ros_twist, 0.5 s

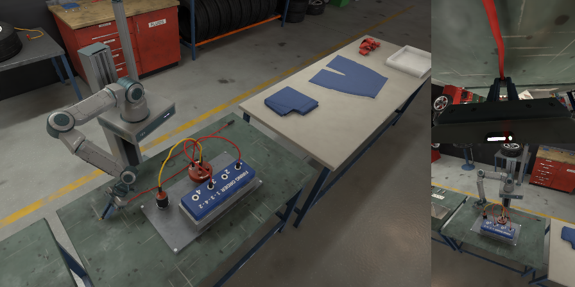R 314 -475 35, -16 -69 -70, 98 -20 -2, 14. Base. Camera 1025 -706 1117, -36 60 -71, 84 55 4

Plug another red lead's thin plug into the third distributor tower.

twist: {linear: {x: 0.030, y: 0.004, z: 0.190}, angular: {x: 0.09, y: 0.44, z: 0.50}}
gripper: {position: 0.000}
cmd_vel: {linear: {x: 0.000, y: 0.000}, angular: {z: 0.000}}
